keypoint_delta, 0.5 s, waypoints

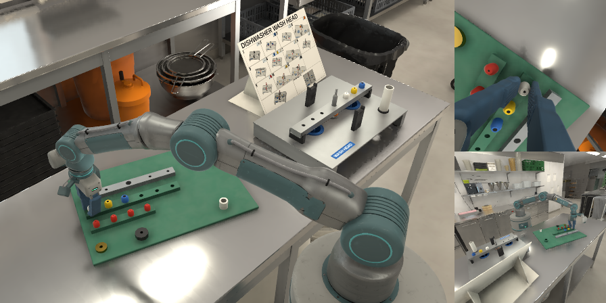R -398 1002 947, -7 100 7, -69 -10 72, 20. Base. Camera 1041, 0 64 77, 100 -1 0

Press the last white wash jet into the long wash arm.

R500479500485497515513501486 B500500500
